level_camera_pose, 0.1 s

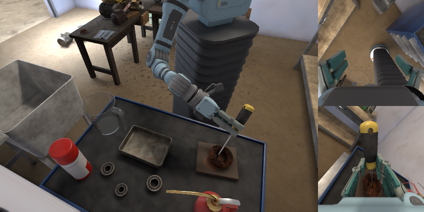R 236 490 336, 78 46 -42, -12 -56 -82, 26. L 671 287 477, 0 100 0, -93 0 -36, 120. Camera 603, -2 75 66, 100 3 0
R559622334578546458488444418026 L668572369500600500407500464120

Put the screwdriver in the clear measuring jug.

R558621333580541455481447418000
